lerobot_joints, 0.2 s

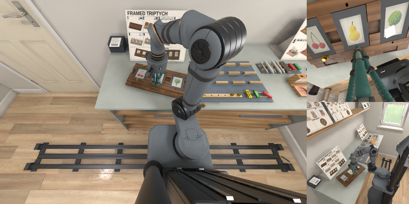R joints -9 -25 -3 121 -20 73 -1, 416 164 42, 0 1 -100, 26 -97 -1, 13. Torso joints 549. Base. Camera 4 170 564, 47 1 -89, 3 -100 0
{"j1.pos": -9.2, "j2.pos": -25.0, "j3.pos": -2.7, "j4.pos": 120.5, "j5.pos": -19.8, "j6.pos": 73.0, "j7.pos": -1.1, "grip.pos": 10, "t1.pos": 549.3, "forward.pos": 0.0, "left.pos": 0.0, "turn_left.pos": 0.0}

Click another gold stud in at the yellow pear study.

{"j1.pos": -9.2, "j2.pos": -25.0, "j3.pos": -2.8, "j4.pos": 120.1, "j5.pos": -20.2, "j6.pos": 73.6, "j7.pos": -1.2, "grip.pos": 5, "t1.pos": 549.3, "forward.pos": 0.0, "left.pos": 0.2, "turn_left.pos": 0.0}
